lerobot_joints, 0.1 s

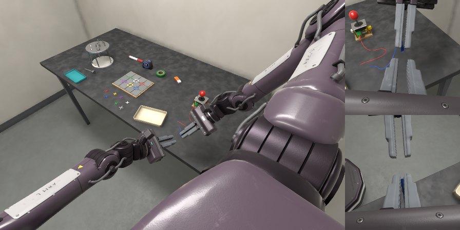R joints -9 108 -57 106 18 40 -142, 340 -388 152, 39 68 -62, 92 -32 23, 5. L joints 66 -6 -109 68 -9 17 -133, 358 -332 153, -20 -88 -43, -92 32 -23, 13. Torso joints 829. Camera 107 -63 737, 44 -48 -76, -74 -67 0
{"right_j1.pos": -9.1, "right_j2.pos": 107.6, "right_j3.pos": -56.7, "right_j4.pos": 105.9, "right_j5.pos": 17.8, "right_j6.pos": 39.7, "right_j7.pos": -142.3, "right_grip.pos": 4, "left_j1.pos": 65.6, "left_j2.pos": -6.4, "left_j3.pos": -109.2, "left_j4.pos": 67.7, "left_j5.pos": -9.2, "left_j6.pos": 17.0, "left_j7.pos": -132.6, "left_grip.pos": 11, "t1.pos": 829.2}

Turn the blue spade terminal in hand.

{"right_j1.pos": -9.3, "right_j2.pos": 107.7, "right_j3.pos": -56.6, "right_j4.pos": 105.8, "right_j5.pos": 17.6, "right_j6.pos": 40.2, "right_j7.pos": -142.6, "right_grip.pos": 0, "left_j1.pos": 64.6, "left_j2.pos": -8.8, "left_j3.pos": -109.5, "left_j4.pos": 65.1, "left_j5.pos": -8.8, "left_j6.pos": 16.2, "left_j7.pos": -133.0, "left_grip.pos": 11, "t1.pos": 829.2}
